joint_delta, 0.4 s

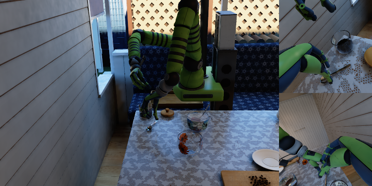R joints -17 78 53 91 34 1 -50, 332 466 189, -60 59 -54, 55 80 25, 33, tips 14 17 147, 23 65 144, 6 65 144. L joints 49 6 -22 130 60 38 -145, 293 582 60, 3 8 -100, -94 34 0, 28, tips 15 -19 147, 23 -62 144, 6 -62 144. Torso joints 379. Camera 201 1884 724, 11 -92 -37, -99 -10 -5

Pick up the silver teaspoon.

R588669689556462186609501t500501500i500500499m500500500 L500500500500500500500499t500500500i500500500m500500500
